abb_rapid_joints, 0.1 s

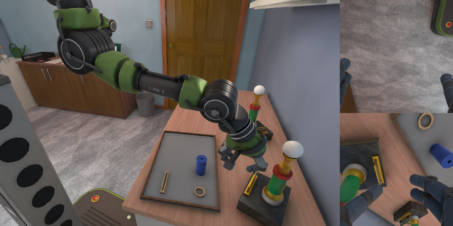R joints 85 -5 87 7 -42 -158, 173 -628 156, 35 -1 -94, 21 97 7, 39, tips 0 -29 145, 12 28 146, -12 28 147. L joints 7 51 19 -4 -110 -7, 631 291 252, 0 0 -100, -100 0 0, 126, tips 0 75 145, 12 -74 147, -12 -74 147. Torso joints 832. Base. Camera -232 -612 535, 77 39 -50, 44 -90 -2
T_ROB_R: MoveAbsJ [85.1,-5.3,87.0,6.6,-41.6,-158.1], vmax, fine, tool0;
T_ROB_R: g_MoveTo 39.3;
T_ROB_R: Set_thumb [0.0,-28.8,145.3];
T_ROB_R: Set_index [11.5,27.6,146.4];
T_ROB_R: Set_middle [-11.5,27.6,146.6];
T_ROB_L: MoveAbsJ [6.5,50.9,19.4,-4.4,-110.1,-6.5], vmax, fine, tool0;
T_ROB_L: g_MoveTo 126.1;
T_ROB_L: Set_thumb [0.0,75.2,145.4];
T_ROB_L: Set_index [11.5,-74.1,146.5];
T_ROB_L: Set_middle [-11.5,-74.1,146.5];
Set_torso [832.1];
Set_base [0.0,0.0,0.0];

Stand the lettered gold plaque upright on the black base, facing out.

T_ROB_R: MoveAbsJ [85.1,-11.2,98.1,6.1,-46.9,-157.4], vmax, fine, tool0;
T_ROB_R: Set_thumb [0.0,-28.9,145.2];
T_ROB_R: Set_index [11.5,27.9,146.3];
T_ROB_R: Set_middle [-11.5,27.6,146.5];
T_ROB_L: MoveAbsJ [6.5,50.8,19.5,-4.4,-110.2,-6.5], vmax, fine, tool0;
